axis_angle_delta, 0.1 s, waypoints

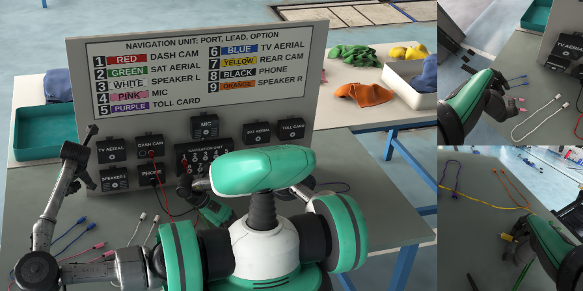R 490 -44 -1, 27 -27 -93, -71 -71 0, 12, tips 17 28 106, 17 66 108, 6 44 74, -10 40 66, -21 39 59. L 459 397 247, 11 -41 -91, -61 -74 26, 12, tips 17 -28 107, 17 -66 108, 6 -44 75, -10 -40 66, -22 -39 59. Base. Camera -829 367 1272, 79 -23 -57, -25 -97 3

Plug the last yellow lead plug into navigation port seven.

right position: 0.1 0.1 0.1; rotation: 0.17 -0.86 0.49 0.1; gripper: 0.9; thumb: 0.0 0.3 0.0; index: 0.0 -0.3 0.0; middle: -0.1 0.0 0.0; ring: 0.0 0.0 0.1; little: 0.1 0.0 0.0
left position: 0.0 0.0 0.1; rotation: 0.31 -0.12 0.94 0.7; gripper: 1.2; thumb: 0.0 0.0 0.0; index: 0.0 0.0 0.0; middle: 0.0 0.0 0.0; ring: 0.0 0.0 0.1; little: 0.0 -0.1 -0.1
base: 0.1 0.0 0.0
